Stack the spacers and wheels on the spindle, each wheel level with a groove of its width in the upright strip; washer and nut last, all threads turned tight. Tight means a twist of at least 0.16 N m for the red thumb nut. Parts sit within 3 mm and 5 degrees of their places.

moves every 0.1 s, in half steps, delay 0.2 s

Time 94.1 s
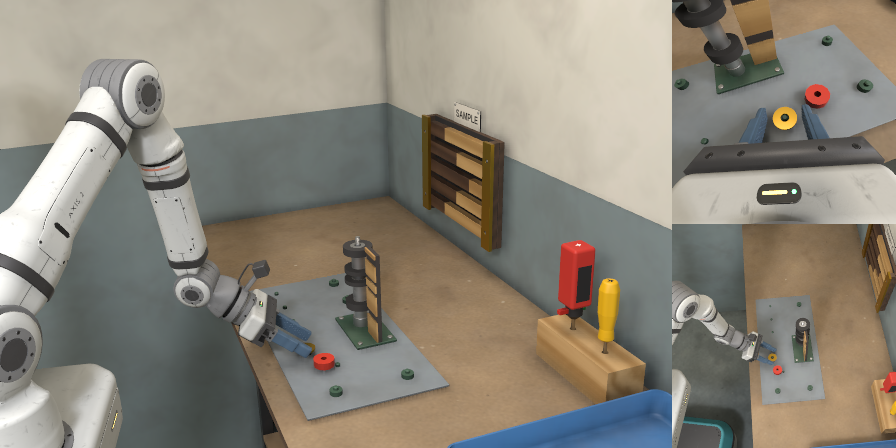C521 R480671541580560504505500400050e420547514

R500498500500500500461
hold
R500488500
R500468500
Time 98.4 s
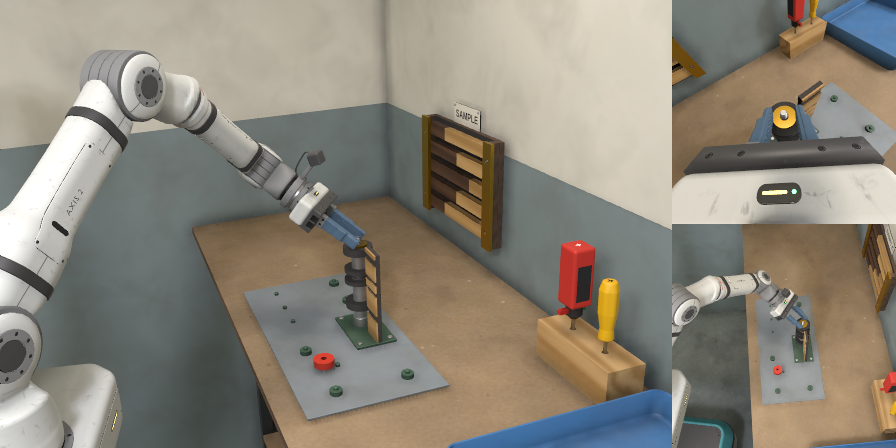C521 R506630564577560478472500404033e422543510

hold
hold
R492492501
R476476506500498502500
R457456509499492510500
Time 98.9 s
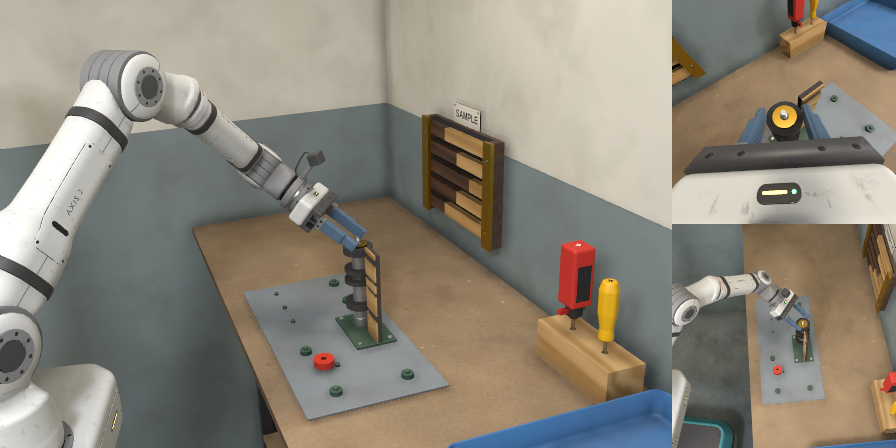C521 R506630564577560478472500404052e422543510

R443440508501486520500
R447438488500482530500
R465444454500484536500
R481470423496486538500
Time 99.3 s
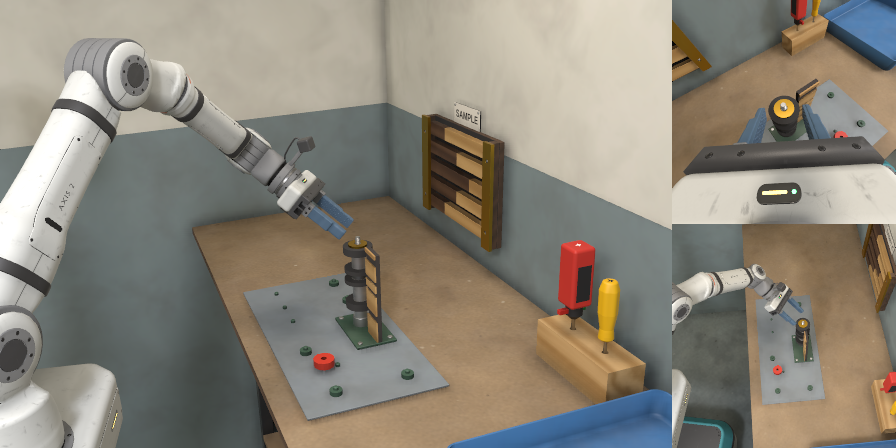C521 R498623566574565481477498403052e417537506

R488504413494486538500
R487538419492486538500
R488560431493488540500
R490574439495488540500
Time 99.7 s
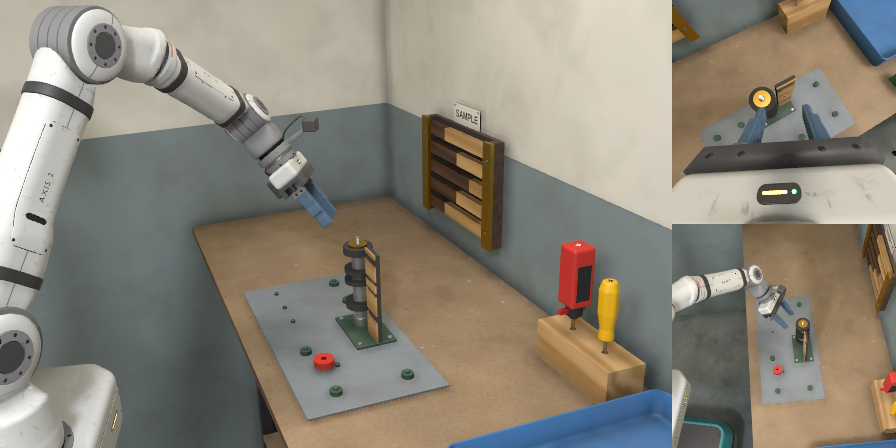C521 R493616553557581487489492401052e415526491

R489584447498486538500
R489590453500484538500
R489596457502484538500
R491596461506486534500
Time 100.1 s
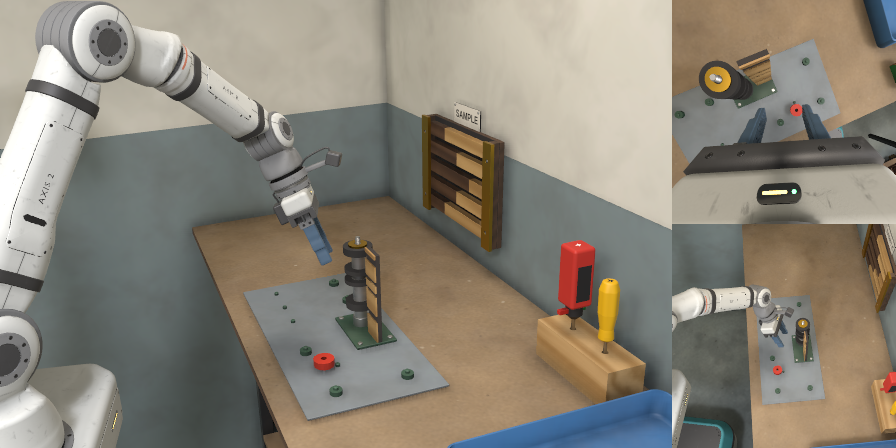C521 R490630540535593489501487401052e420525486

R490594465508486531500
R492584471508488527500
R493570478509492521500
R495552484507494514500
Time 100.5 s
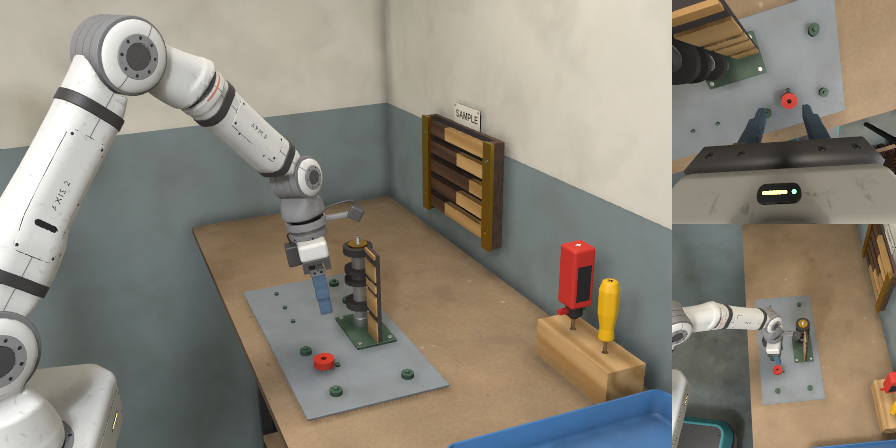C521 R488650532512599494514492401052e430530487

R495534488505496510500
R498518494
R500508498
hold
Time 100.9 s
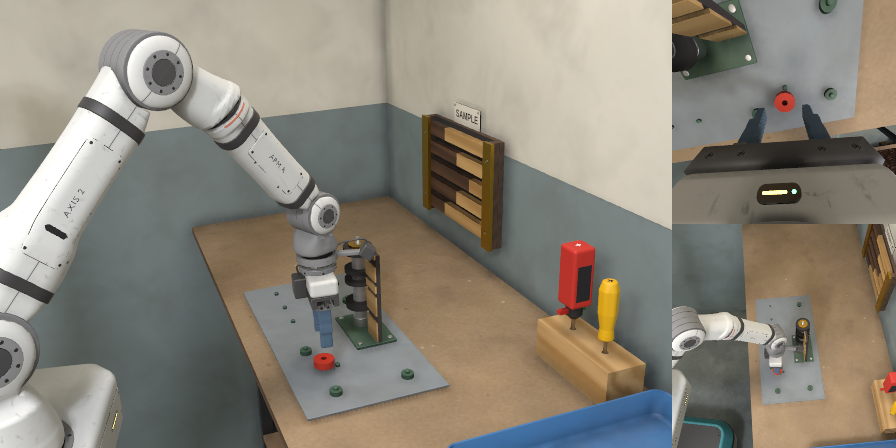C521 R487661529502600499519499402052e437535488

hold
hold
R498500500
hold
hold
